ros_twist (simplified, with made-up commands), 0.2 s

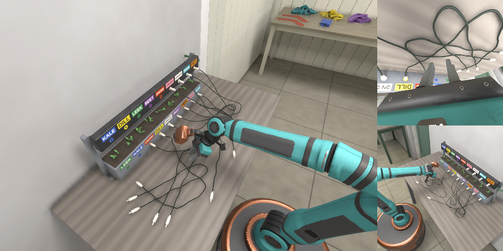R 520 152 82, 31 44 -84, -82 57 -1, 29. Camera 128 497 833, 53 -45 -72, -66 -75 -2

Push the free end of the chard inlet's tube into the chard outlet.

twist: {linear: {x: -0.253, y: 0.032, z: 0.010}, angular: {x: -0.23, y: 0.11, z: 1.02}}
gripper: {position: 0.029}
